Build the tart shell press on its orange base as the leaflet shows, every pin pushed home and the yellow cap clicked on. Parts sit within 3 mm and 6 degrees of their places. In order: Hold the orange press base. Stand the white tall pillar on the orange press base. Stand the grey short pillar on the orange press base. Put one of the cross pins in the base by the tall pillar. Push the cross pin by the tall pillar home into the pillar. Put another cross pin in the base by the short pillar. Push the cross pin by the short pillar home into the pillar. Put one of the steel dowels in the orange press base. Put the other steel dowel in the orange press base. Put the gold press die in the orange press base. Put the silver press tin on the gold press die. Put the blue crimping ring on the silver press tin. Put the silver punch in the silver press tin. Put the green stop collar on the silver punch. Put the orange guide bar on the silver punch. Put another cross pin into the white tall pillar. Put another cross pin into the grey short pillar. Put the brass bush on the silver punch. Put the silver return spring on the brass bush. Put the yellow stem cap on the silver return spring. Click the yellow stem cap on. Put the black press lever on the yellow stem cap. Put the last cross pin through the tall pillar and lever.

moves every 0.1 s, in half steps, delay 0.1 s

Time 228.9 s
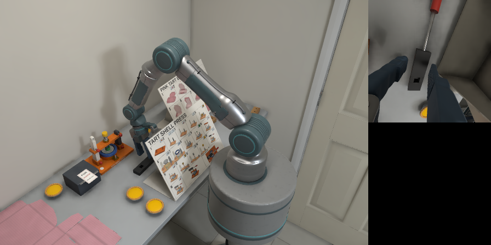C537 R464766536522597486581474448049e494625519

R507534496508500512500
R500530500509500513500
R493522504510500515500
R487514506511500517500
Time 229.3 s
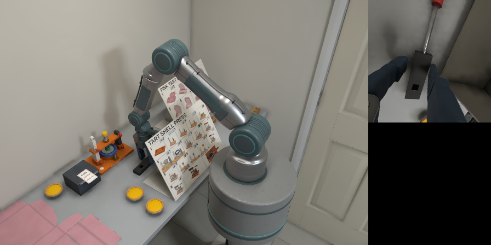C537 R464773536515598491583483447049e494626520

R482510509511500517500
R484506508510500515500
R488504508509500513460
R495500503505500508460
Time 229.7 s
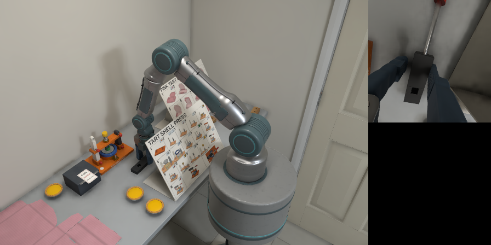C537 R461776537503600498584497446049e494625519

R498498501501500502460
R500498500500500500462
R502496499
R497488499
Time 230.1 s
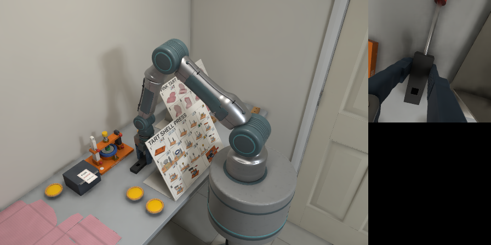C537 R460776538500600500584501446038e494625519

R490476504
R472460511
R452442514
R438422511498502504500
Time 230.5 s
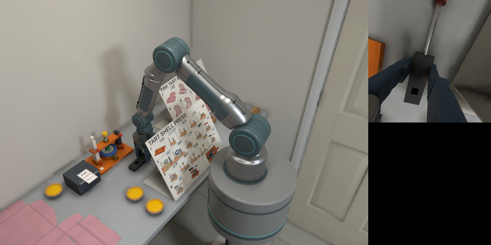C537 R457772540499600500584501446038e495623518

R433410507494506509500
R436400504493508512500
R441394499494506509500
R445392494496506508500
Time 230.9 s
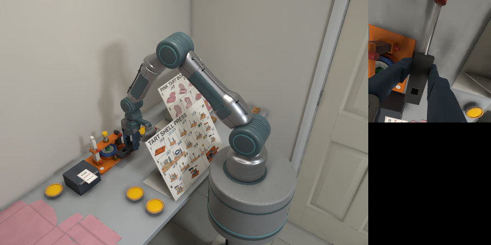C537 R443754542495600497582503443038e499616515

R442396494496506505500
R432408495498504501500
R419424495502502499500
R410458497505502494500
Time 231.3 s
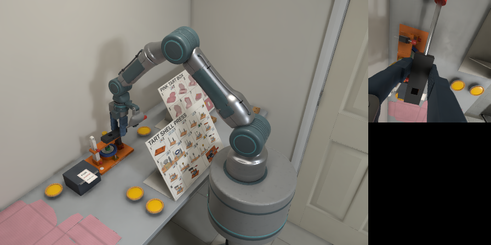C537 R430732541492600495580504440038e503611510

R413488501508500491500
R438506502508498491500
R467506503506498495500
R490502500
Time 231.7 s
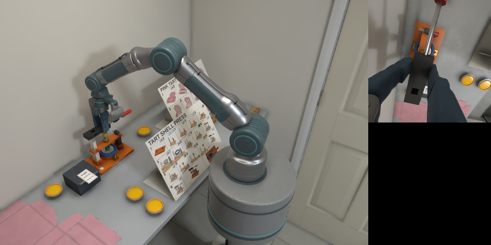C537 R412728541499600499580500440038e492621509

hold
hold
R502496499
R500498500
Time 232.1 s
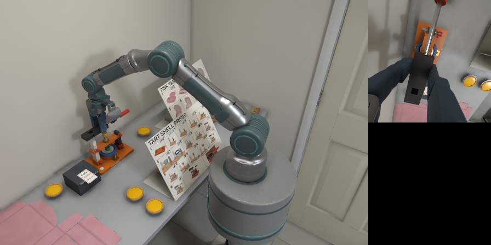C537 R411729541499600500580501440038e491623509

R500506500500498497500
R500514500
R500520500
R502522499
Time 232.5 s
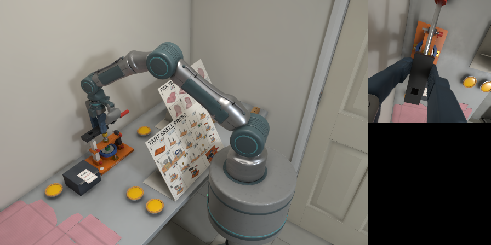C537 R410731541501600500581500441038e489625509

R503520498
R503514498
R502506499
hold
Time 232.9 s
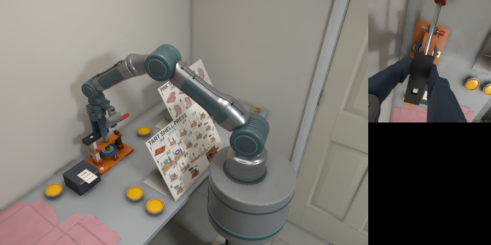C537 R410736541500600500581500441038e488627510

R502496499500500500500
hold
hold
R503496498
R505494496
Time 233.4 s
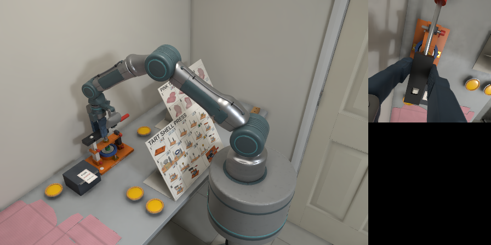C537 R410736541500600500581500441038e488627510

R505496496
R505498496500500500512
hold
hold
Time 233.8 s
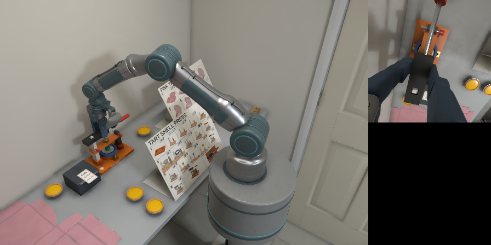C537 R410736541500600500581500441038e488626510

hold
hold
R505492496
R508482497500502500473
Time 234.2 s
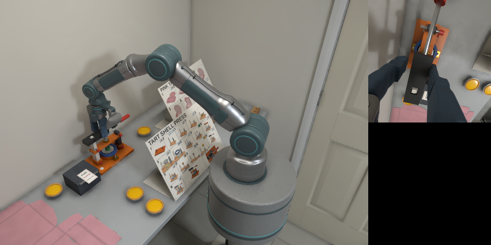C537 R411736541500600500581500441050e488626510

R513460498492510496500
R526442501486522491500
R553434512477536487500
R581434520470546484500
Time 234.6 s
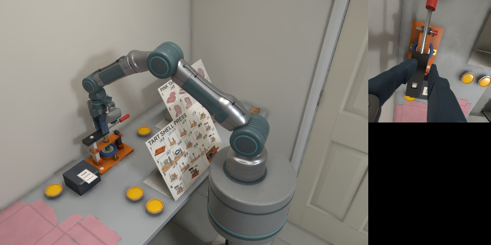C537 R413729541503600495576494435023e491624510

R602442524467550482500
R611452528465550482500
R614464530465548484500
R616472534467548485500
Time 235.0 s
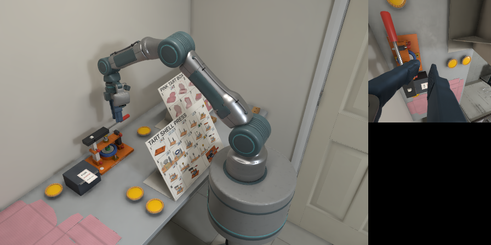C537 R433717546508595470546470417023e501617519

R615478537467548486500
R614482539464548487500
R610484543464548487500
R606488545463550488500
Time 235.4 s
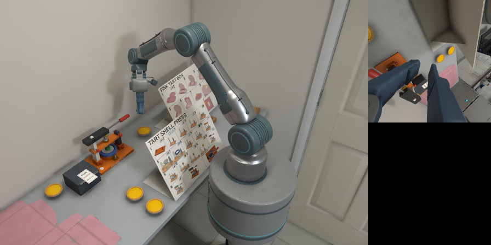C537 R460712555500582442508442419023e518613534

R604494545462550488500
R601496547463550489500
R595500550464548490500
R590504551462548490500
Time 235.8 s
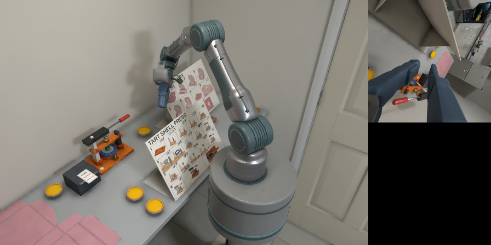C537 R479711565483566427478425438023e529615544

R582508552460548492500
R578512551461548492500
R573516550461548493500
R571520548460548492500
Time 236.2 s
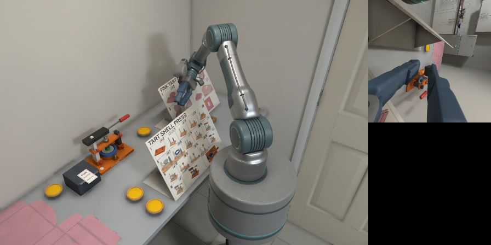C537 R499713578454542422455413480023e549626560

R568524548460546492500
R563528545459546492500
R557534541459546492500
R553538539458546492500
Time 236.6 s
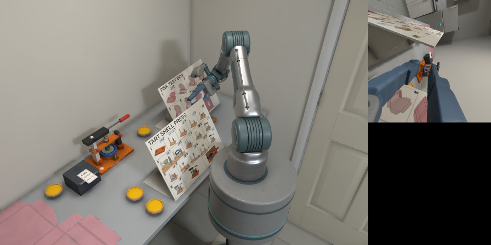C537 R513719589430522432450417524023e564638569

R549546534459546493500
R544552528458546491500
R538558522457544491500
R533562519456542490500
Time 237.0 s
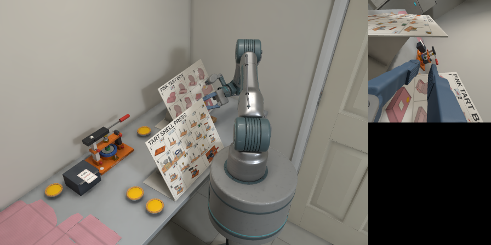C537 R522728596413509452459431560023e575646572

R529566513455542490500
R524568509455542489500
R522570505454542488500
R518570500453540488500
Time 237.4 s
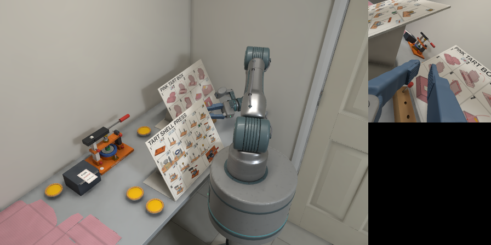C537 R529743600402504479480460589023e585655574

R512560496456538488500
R508546497462532488500
R503528496472524489500
R501512498481514492500
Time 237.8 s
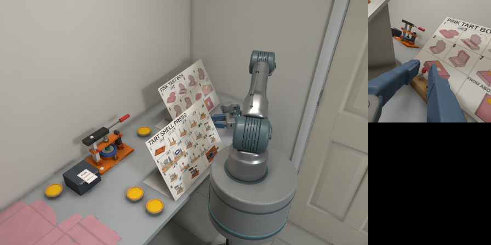C537 R532757600401510505504492600023e591659574

R500500498490506496500
hold
hold
R485500500502500500500
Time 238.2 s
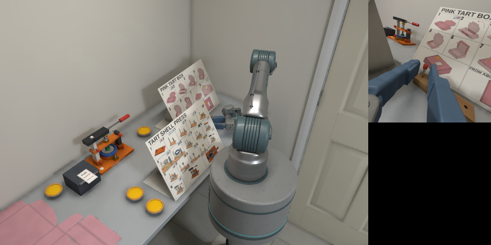C537 R532758600402513511511501599023e591658573

R471504501504502499500
R461506500
R460504500
R468502498
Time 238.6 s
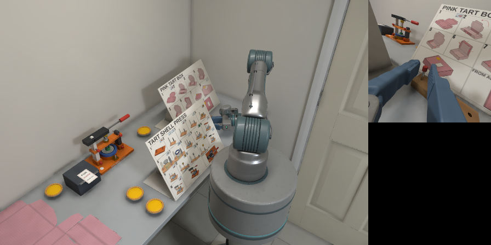C537 R526760601402514512512500599023e587658575

R479500497500500500477
R492498497
hold
hold
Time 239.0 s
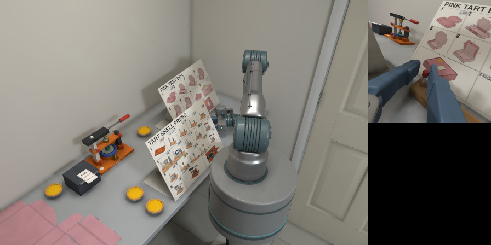C537 R521760601402514512512500599017e583659576

hold
hold
R502496498
R502488498
R500476498
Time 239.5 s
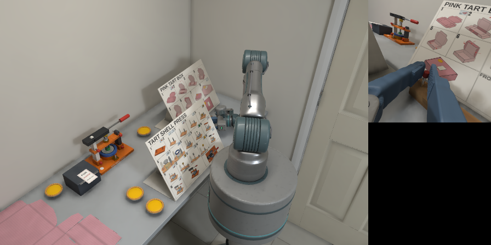C537 R521760601402514512512500599012e582659576

R500468498
R500464500502500500500
R497452506509498495500
R490436517517496490500
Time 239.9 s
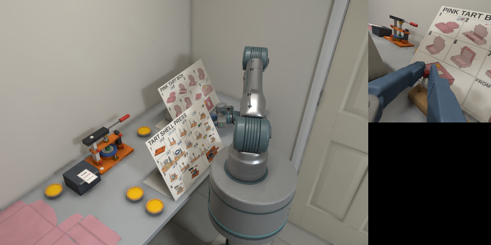C537 R521755601402514512512499599012e582653574

R478416526529492484500
R466400532539488480500
R454396529546482475500
R447398521550478476500
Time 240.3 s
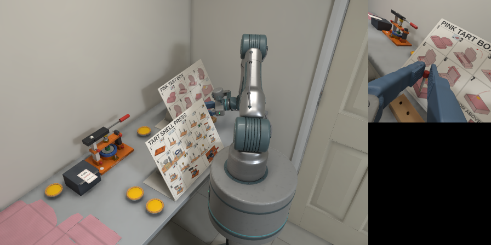C537 R516738607403523511505478597012e576635567

R440406507551476478500
R434418493551472478500
R428432473550466477500
R423444456546462476500
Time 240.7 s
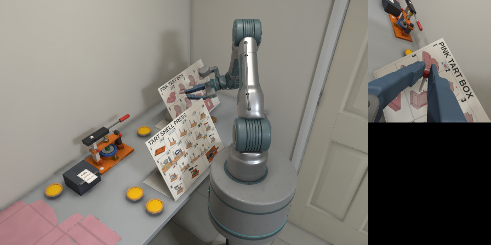C537 R503718609407537504481444581012e565616554

R419460436542460476500
R419474420537458475500
R422488407534456476500
R428498401533454477500
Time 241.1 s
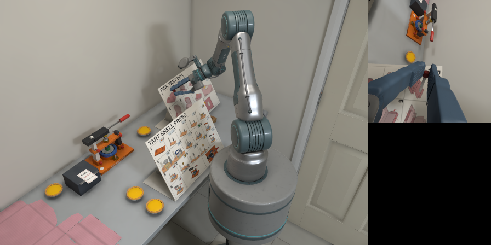C537 R485710597417555492449429549012e553604540

R431508398531452478500
R433512396530452479500
R436520397530450479500
R436524398529448482500
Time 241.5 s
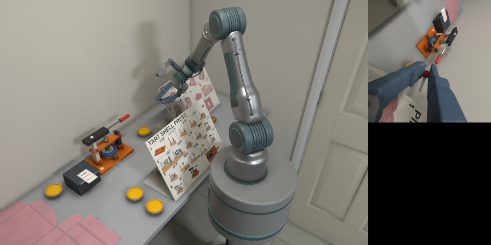C537 R470712575432571481427433510012e542598528

R434528401531448482500
R433530405531448485500
R430534410532448488500
R425538415531450490500
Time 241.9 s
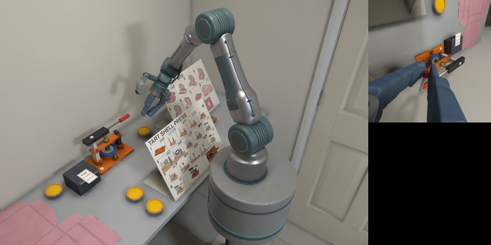C537 R455718554452584476423446465012e531597519

R419540420530454492500
R416538424526460494500
R416536423515470498500
R416532420507480501500
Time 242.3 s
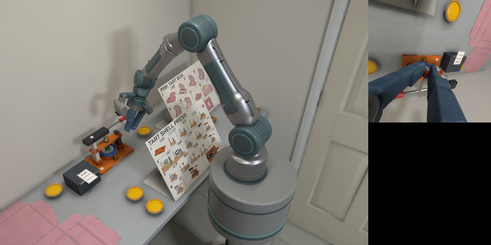C537 R437727537466592482438463430012e516602512

R421530423501488502500
R430528431
R449520451
R470512470
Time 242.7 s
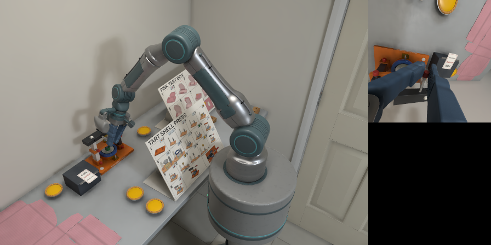C537 R420735521469593481446466423012e503609506

R489502489
R500500497
hold
hold
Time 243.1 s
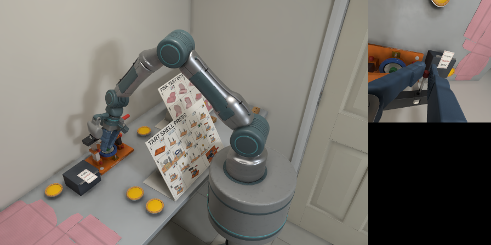C537 R415737517468593481446466423012e500611504

hold
hold
hold
R503498500
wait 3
R498498501
R495498507
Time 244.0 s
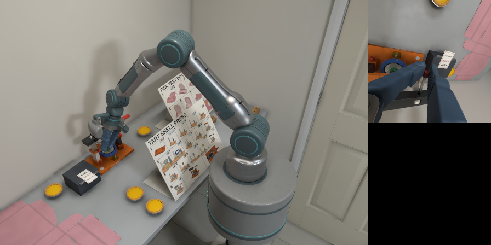C537 R415737517468593481446465423012e500611505

R492498509
R489498509
R491498507
R494498505
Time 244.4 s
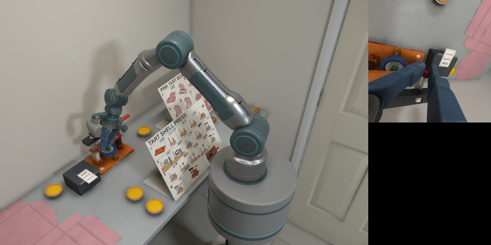C537 R413737519468593481446465423012e499613506

R497496502
hold
hold
hold
R494498505
